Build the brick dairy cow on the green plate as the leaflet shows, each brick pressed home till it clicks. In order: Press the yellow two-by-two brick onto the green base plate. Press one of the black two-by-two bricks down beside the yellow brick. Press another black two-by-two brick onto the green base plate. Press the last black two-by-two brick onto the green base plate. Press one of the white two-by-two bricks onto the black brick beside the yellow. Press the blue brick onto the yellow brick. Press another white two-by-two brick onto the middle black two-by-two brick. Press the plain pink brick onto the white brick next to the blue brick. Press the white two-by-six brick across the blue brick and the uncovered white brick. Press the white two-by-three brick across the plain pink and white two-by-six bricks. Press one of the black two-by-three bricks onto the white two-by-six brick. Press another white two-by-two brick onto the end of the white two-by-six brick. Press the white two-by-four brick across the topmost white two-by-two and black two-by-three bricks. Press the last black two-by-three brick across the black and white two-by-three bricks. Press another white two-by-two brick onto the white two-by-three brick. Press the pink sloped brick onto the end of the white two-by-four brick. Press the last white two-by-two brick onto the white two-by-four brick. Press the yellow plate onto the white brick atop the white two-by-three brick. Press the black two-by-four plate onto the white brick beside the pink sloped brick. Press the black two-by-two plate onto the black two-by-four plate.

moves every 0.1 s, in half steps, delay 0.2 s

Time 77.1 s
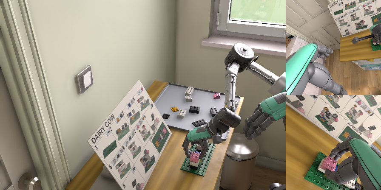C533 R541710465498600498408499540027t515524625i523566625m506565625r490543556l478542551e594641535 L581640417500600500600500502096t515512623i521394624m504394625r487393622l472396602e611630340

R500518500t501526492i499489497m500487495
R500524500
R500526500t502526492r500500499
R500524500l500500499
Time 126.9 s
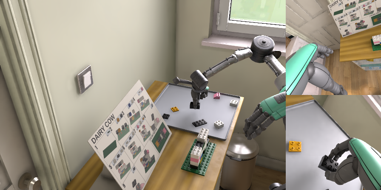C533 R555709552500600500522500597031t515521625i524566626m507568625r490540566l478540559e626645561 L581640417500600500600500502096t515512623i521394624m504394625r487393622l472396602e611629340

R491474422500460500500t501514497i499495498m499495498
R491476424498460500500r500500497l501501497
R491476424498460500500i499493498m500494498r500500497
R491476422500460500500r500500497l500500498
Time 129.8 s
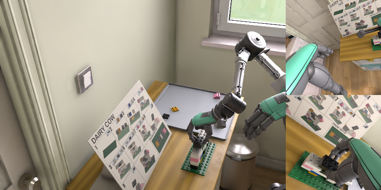C533 R546699475496600501410496543027t515524624i523566625m506566625r490543556l478542551e605631539 L581640417500600500600500502096t515512623i521394624m504394625r487393622l472396602e611630340

R500506500
hold
hold
R500498500
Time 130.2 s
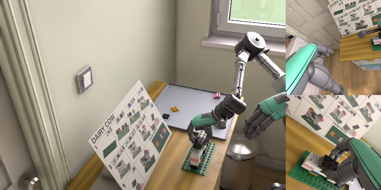C533 R546700475496600501410496543027t515524624i523566625m506566625r490543556l478542551e605631539 L581640417500600500600500502096t515512623i521394624m504394625r487393622l472396602e611630340

R500496500
R502496500
R502498500500498502500
R502502500
R500506500t500512497i500494499
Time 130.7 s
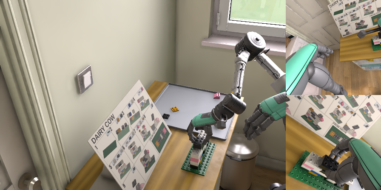C533 R546700475496600501410496543027t515524624i523566625m506566625r490543556l478542551e605631539 L581640417500600500600500502096t515512623i521394624m504394625r487393622l472396602e611630340

hold
R500502498
hold
hold
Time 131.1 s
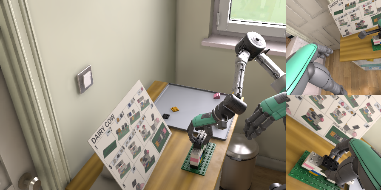C533 R546701475495600501410495543027t515524624i524566626m506566625r490543556l478542551e605631540 L581640417500600500600500502096t515512623i521394624m504394625r487393622l472396602e611630340

R500512500t500515497i499492498m500493498
R500522500t501523494i498488497m500490497r500500501
R502528500t502526492i498487496m500488495e488514499
R500530500e485520503
R500528500i498487496m499489496r500500499e487516501
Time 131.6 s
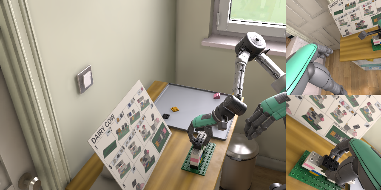C533 R546702475495600500410495543026t515524624i524565625m506565625r490543556l478542551e605632539 L582640417500600500600500502096t515512623i521394624m504394625r487393622l472396602e611630340

R500528500501500496500e490510498
hold
hold
R501514502t502519495i499490497m500491497
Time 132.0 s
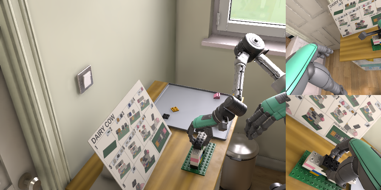C533 R546702475494600500410495543026t514525624i523565625m506565624r490543556l478542551e604633540 L582640417500600500600500502096t515512623i521394624m504394625r487393622l472396602e611630340

R501504502t501507499i500497499m500497499
R500502502t500499500i499500500m499500500
R500500500t500499500i500501500m500501500
R502486500t500499500i500502500m500502500
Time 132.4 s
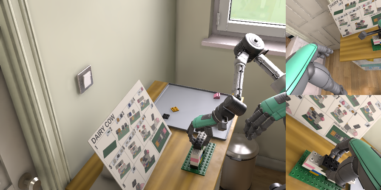C533 R546702475495600501410496543027t514524624i524566625m506566624r490543556l478542551e604633540 L581640417500600500600500502096t515512623i521394624m504394625r487393622l472396602e611630340

R503466505t500499500i500502500m500502500
R502448525500496500500t500495500i500507500m500506500r500499502l500499501
R505444550500492500500t500489500i500513500m500512501l500500503
R510464580500482500500i500512500m500512501r500498506l500499504
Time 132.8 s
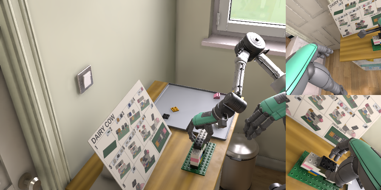C533 R546698475496600501410496543032t514522624i523569625m506569624r490543556l478542551e605632540 L581640417500600500600500502096t515512623i521394624m504394625r487393622l472396602e611630340

R516488600500472500500t501494500i500508500r500499504l501497504
R519508605500466498500m500504500l501498505
R520514599502464499500r500500502
R524518592502462499500r500500502
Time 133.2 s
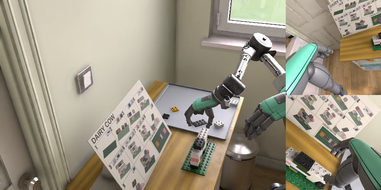C533 R548692492496600500404496529055t515511624i523582625m506581625r490541561l478539556e619639555 L581640417500600500600500502096t515512623i521394624m504394625r487393622l472396602e611630340

R529518589502460499500r500500502l500500502
R533520590500460498500r500500502
R537520589500460498500r500500502e580628508
R541520588502460499500r500500502e577612495
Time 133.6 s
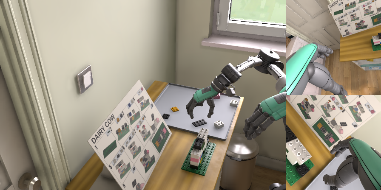C533 R554695510497600499400497502057t515511624i523583625m506583625r490541564l478539559e637664568 L581640417500600500600500502096t515512623i521394624m504394625r487393622l472396602e611630340

R544518584502462499500l501500500e567594485
R549518581502462499500
R552518578502460499500
R556520577502460499500
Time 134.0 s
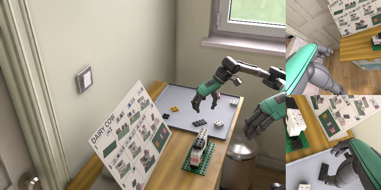C533 R562699527498600498403497475057t515511624i523583625m506583625r490541566l479539560e653688568 L581640417500600500600500502096t515512623i521394624m504394625r487393622l472396602e611630340

R557518573502460499500
R560516569502460499500
R565516566503460497500
R567516565503460497500
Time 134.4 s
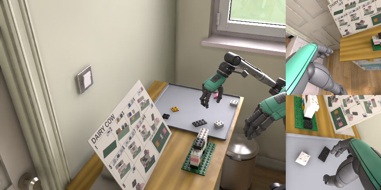C533 R573702542498600499414498449057t515511624i523583625m506583625r490541566l479539560e661701562 L581640417500600500600500502096t515512623i521394624m504394625r487393622l472396602e611630340

R570518561502460499500e531502491
R576518561502460499500e546480496
R581518560503462497500e558464499
R581520556503470497500e563458496
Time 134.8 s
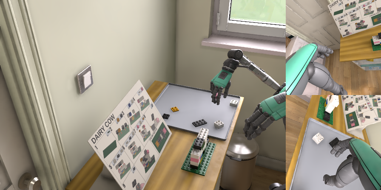C533 R587706555499600499431498428057t515511624i523583625m506583625r490541566l479539560e667706559 L581640417500600500600500502096t515512623i521394624m504394625r487393622l472396602e611630340

R573524548502480499500e564460490
R554526533502490499500e550468489
R532524520e531482491
R514516509500498498500
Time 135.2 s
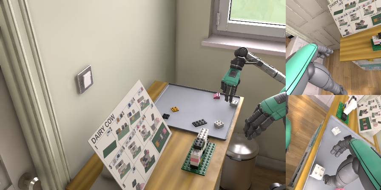C533 R603711566499600500446499416057t515511624i523583625m506583625r490541566l479539560e679699557 L581640417500600500600500502096t515512623i521394624m504394625r487393622l472396602e611630340

hold
hold
hold
R500516498t500503500i500497500m500497500
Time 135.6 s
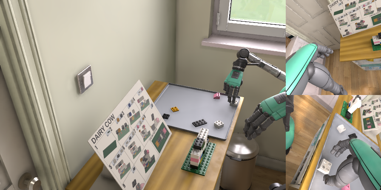C533 R606714567500600500447500415057t515511624i523583625m506583625r490541566l479539560e684697555 L581640417500600500600500502096t515512623i521394624m504394625r487393622l472396602e611630340

R500532498t500506500i500495500m500495500
R500536500i500495500
R500528500t500505500i500495500m500495500
R500516500t500504500i500495500m501495500
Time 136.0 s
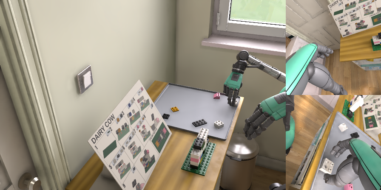C533 R606718567500600500447500415049t515515624i523579625m506579625r490541566l479539560e684698555 L581640417500600500600500502096t515512623i521394624m504394625r487393622l472396602e611630340

Rt500504500i500495500m501495500
Ri500495500m500495500
Rt500503500i500495500m500495500
Rt500503500i500495500m500495500
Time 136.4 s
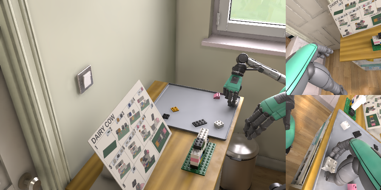C533 R606721567500600500447500415038t515520624i523573625m507573625r490541566l479539560e685699554 L581640417500600500600500502096t515512623i521394624m504394625r487393622l472396602e611630340

R500496500t500503500i500495500m500495500
R500480500t500503500i500495500m500495500
R499460498500502500500t500499500i500495500m500495500
R484440488500506500500t500503499i500499499m500499499e484482517
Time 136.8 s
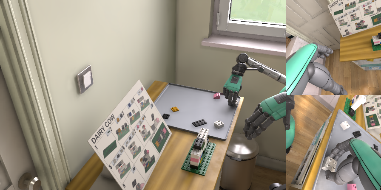C533 R606720567500600500447500415030t515522624i523567626m506567625r490541566l479539560e685699554 L581640417500600500600500502096t515512623i521394624m504394625r487393622l472396602e611630340

R465428473500510500500t500509499i500498499m500499499r500500498l500500498e474474525
R443432456500516500500t501514498i500497499m500497499r500500497l500500497
R425448442500524500500t501512498i499495499m499495498r500500497l501500497
R417464431500532500500t501511498i499493499m499493498r500500497l501501497
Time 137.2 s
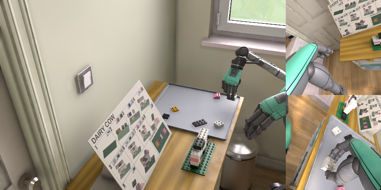C533 R601708564500600500443500418028t515523624i524566625m507566625r490541565l479539559e682696557 L581640417500600500600500502096t515512623i521394624m504394625r487393622l472396602e611629340

R417474425500538500500i499492498r500500497
R422478422500542502500t501511498r500500497l500500498
R424480419500542502500i499493498r500500497l500500498e464466520
R425480417500542502500
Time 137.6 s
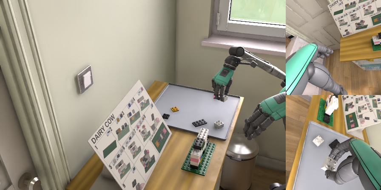C533 R585701550501600501425501433027t515523624i524565626m506565625r490541561l479540555e674692562 L581640417500600500600500502096t515512623i521394624m504394625r487393622l472396602e611630340

R428480413500540502500r500501497l500501498
R430478412500542502500
R435480409500542502500
R440480406500542502500r499501499l500501499
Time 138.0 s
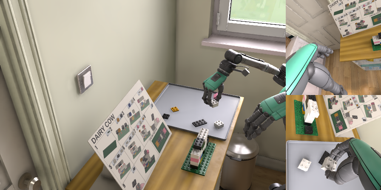C533 R570697533501600500410501457027t515523624i523565625m506565625r490541557l479541553e665684567 L581640417500600500600500502096t515512623i521394624m504394625r487393622l472396602e611630340

R442480404500540502500
R445480401500540502500
R449480400500542502500
R454478397500542502500
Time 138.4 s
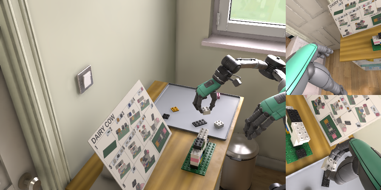C533 R558693514501600501401501485027t515523624i523565625m506565625r490542556l478542552e647673570 L581640417500600500600500502096t515512623i521394624m504394625r487393622l472396602e611630340

R459478396500542502500e375424446
R461480392500540500500e377428430
R466484391498540500500e384434416
R471490388498538500500e395440404
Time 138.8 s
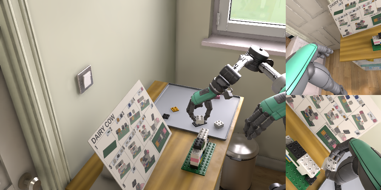C533 R548689494501600501401500514027t515523624i523565625m506565625r490542556l478542552e622657563 L581640417500600500600500502096t515512623i521394624m504394625r487393622l472396602e611630340

R474502391500532500500e407452396
R481530405500524500500e426476411
R486552429500516502500e445498430
R493558461
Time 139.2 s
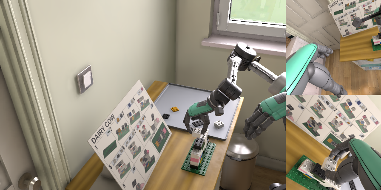C533 R542688472501600501407501538027t515523624i523565625m506565625r490542556l478542552e600645544 L581640417500600500600500502096t515512623i521394624m504394625r487393622l472396602e611629340

R497546485
R500524498498500500500
R502508500
hold
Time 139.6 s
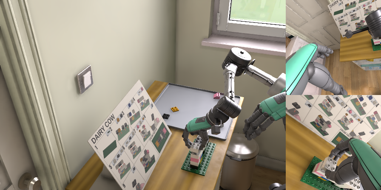C533 R540699465501600501409500542027t515523624i523565625m506565625r490542556l478542552e592646535 L581640417500600500600500502096t515512623i521394624m504394625r487393622l472396602e611630340

hold
R503500503
R505502503500500498500
R505502503
R502504500
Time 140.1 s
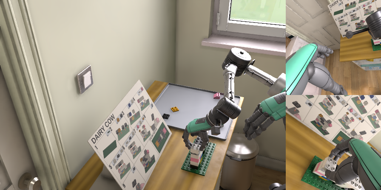C533 R541699465501600500409501542027t515523624i523565625m506565625r490542556l478542552e592646535 L581640417500600500600500502096t515512623i521394624m504394625r487393622l472396602e611630340

R500508500
R500510500
hold
hold
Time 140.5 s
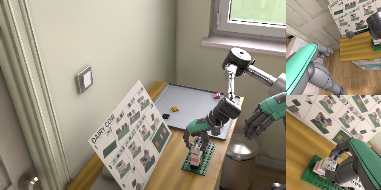C533 R541700465502600500410501543027t515523624i523565625m506565625r490542556l478542552e592647536 L581640417500600500600500502096t515512623i521394624m504394625r487393622l472396602e611630340

R502510500t501516496i499493498r500501500
R500518500t502524493i499489497m500490496
R500524500t502526492i499487496m500488495
R500524500t502526492
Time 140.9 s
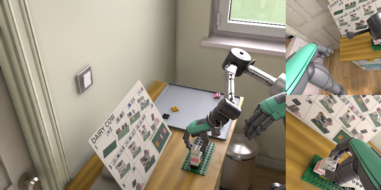C533 R541701465502600500409501542027t515523624i523565625m506565625r490542556l478542552e592647536 L581640417500600500600500502096t515512623i521394624m504394625r487393622l472396602e611630340

R500524500i498488496
Rl500500499
hold
hold
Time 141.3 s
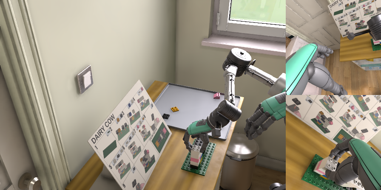C533 R541702465501600500410500543026t515524624i524564625m507564624r490543556l478542552e592647536 L582640417500600500600500502096t515512623i521394624m504394625r487393622l472396602e611630340

R502512500t502520495i499491497m499491497
R502502500t501507499i500497499m500497499
R500502500t500499500i499500500m501500500
R502498500t500499500i500501500m500501500
R502484500t500499500i500502500m500502500e500500500
